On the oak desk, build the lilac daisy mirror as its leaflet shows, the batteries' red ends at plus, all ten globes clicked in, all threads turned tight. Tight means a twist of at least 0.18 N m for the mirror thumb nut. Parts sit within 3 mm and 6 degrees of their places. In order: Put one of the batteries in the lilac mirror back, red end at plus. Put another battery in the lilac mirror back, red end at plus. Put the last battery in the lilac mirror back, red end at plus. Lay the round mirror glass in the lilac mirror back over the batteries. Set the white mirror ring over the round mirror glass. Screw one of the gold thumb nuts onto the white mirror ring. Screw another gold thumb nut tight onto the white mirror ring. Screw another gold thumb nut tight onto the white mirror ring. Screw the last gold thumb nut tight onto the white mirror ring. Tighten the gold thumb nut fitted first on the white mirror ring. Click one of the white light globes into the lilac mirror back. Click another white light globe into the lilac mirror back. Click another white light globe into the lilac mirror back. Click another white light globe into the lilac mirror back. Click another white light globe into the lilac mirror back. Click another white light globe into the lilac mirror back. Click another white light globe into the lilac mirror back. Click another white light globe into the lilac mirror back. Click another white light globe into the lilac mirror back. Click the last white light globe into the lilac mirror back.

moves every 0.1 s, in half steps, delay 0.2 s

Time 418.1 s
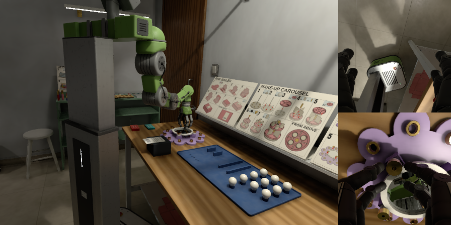C515 R534618617500600500566500425031t519476647i518524647m482523647r482477646e501559547 L356596652500600500582500557126t518574647i518426647m482426647r482574647e387557586

R508498494500448500500
R502498496500486500500t500506500i500494500m500495500
R499498498500504500500t500502499i500498499m500498500
R497498500500526500500t500509496i500488495m500490496r500510496
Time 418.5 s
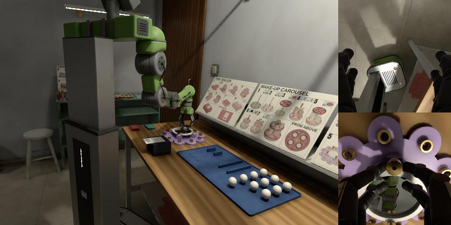C515 R536618616500600500595500469023t519481647i518520647m482519647r482481646e502557546 L356596652500600500582500557126t518574647i518426647m482426647r482574647e387557586

R492498503500568500500t500517492i500476489m500479490r500521491
R488498507500602500500t500522489i500468484m500472485r500527486
R488496511500616500500t500522490m500480490r500519490
R490496513500618500500r500516492
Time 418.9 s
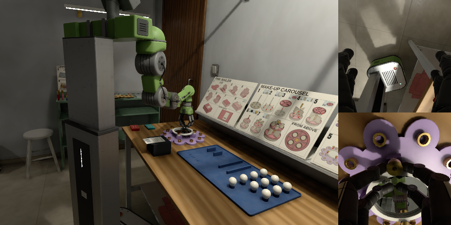C515 R535618616500600500581500441019t519483646i518518646m482506641r482494641e502558547 L356596652500600500582500557126t518574647i518426647m482426647r482574647e387557586

R494496515502618499500
R496496515502618499500
R501496514502618499500
R505496514500618500500
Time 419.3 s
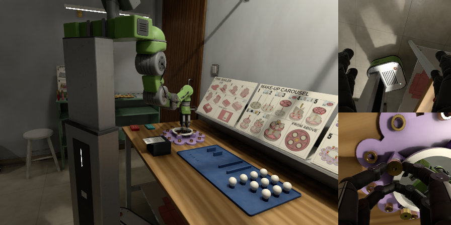C515 R533618620500600500510500401019t519483646i518518646m482505641r482494642e501559549 L356596652500600500582500557126t518574647i518426647m482426647r482574647e387557586

R508496514500618500500t500521491i500470486m500486493r500515493
R511496512500618500500
R513496508502618499500
R516496505502618499500t500519492i500472487m500487493r500512493
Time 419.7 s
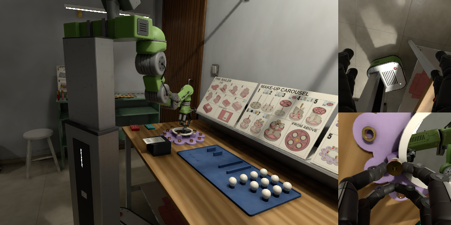C515 R534618623500600499433499426019t519483646i518518646m482505642r482495642e502559552 L356596652500600500582500557126t518574647i518426647m482426647r482574647e387557585

R517496502500618500500t500518492i500474488m500489494r500511494
R516496498500618500500t500517493i500476489m500490495r500509495
R516496495500618500500t500516494i500477490m500491496r500508496
R516496491500618500500m500492496
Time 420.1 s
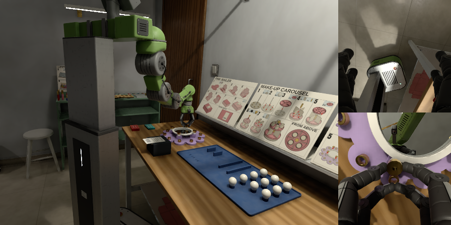C515 R537618625500600500400500500019t518483646i518518646m482505642r482495642e504559554 L356596652500600500582500557126t518574647i518426647m482426647r482574647e387557585

R516496488500618500500i500478491
R514496485500618500500t500515494m500493497r500507497
R510496483500618500500i500480492m500494497r500506497
R506498481500618500500t500514495m500495498r500505498
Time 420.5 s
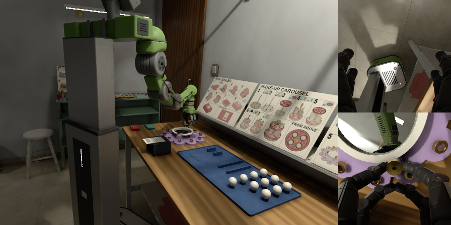C515 R541618623500600500433500575019t518482647i518518646m482506642r482494642e506560554 L356596652500600500582500557126t518574647i518426647m482426647r482574647e387557586

R503498480500618500500i500482493r500504498
R500496480500618500500t500513495m500496498
R496496481500618500500i500483493r500503498
R491498482500614500500t500512495i500484494m500497499r500503499
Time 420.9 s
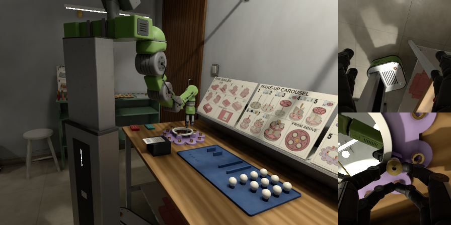C515 R542618620500600500511500599020t518482647i518518647m482506642r482494642e506563552 L356596652500600500582500557126t518574647i518426647m482426647r482574647e387557586

R489498486500610500500
R490496487501590502500t500513495i499483494
R494496492501554502500i499482493m500496498r500504498
R496498495500524500500
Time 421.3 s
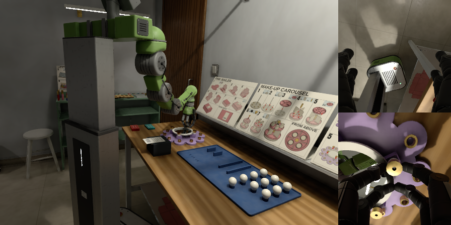C515 R540618617500600500579500562020t518482647i518518647m482506643r482493643e505566549 L356596652500600500582500557126t518574647i518426647m482426647r482574647e387557586

Ri499483493
hold
hold
R502496499501496502500t500507498i499491497m500498499r500502499
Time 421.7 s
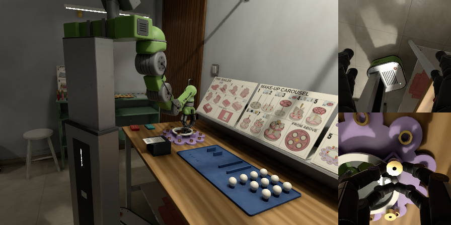C515 R539618616500600500588500547020t518482647i518518647m482506642r482493642e504567548 L356596652500600500582500557126t518574647i518426647m482426647r482574647e387557586

R502496499501492502500t500501500i500499500m500499500r500501500
R503498498500482500500t500499500i500501500m500501500r500499500
R504496499500466500500t500499500i500502500m500502500r500498500
R508492504500432500500t500498500i500502500m500502500r500498500
